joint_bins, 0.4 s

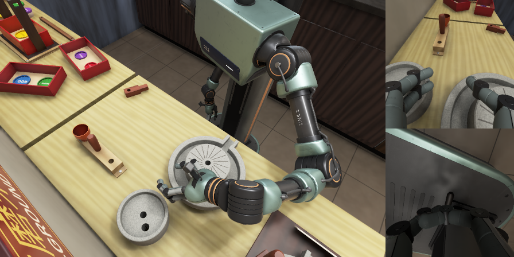R joints -48 -6 76 16 -34 137, -37 -138 317, -7 23 -97, -91 -42 -4, 0, tips 0 -17 142, 12 -23 104, -12 21 147. L joints 20 56 104 105 -82 42, 511 281 910, 28 -77 -57, -94 -34 0, 50, tips 0 34 146, 12 -33 147, -12 -33 147. Torso joints 522. Base. Camera 629 511 1491, -36 -46 -81, -82 58 4

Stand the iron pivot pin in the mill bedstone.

145 125 96 120 144 110 0 128 130 126 128 129 124 128 128 128 128 128 128 128 128 128 101 128 128 128 128 128 128 128 128 128 128 128 128 128
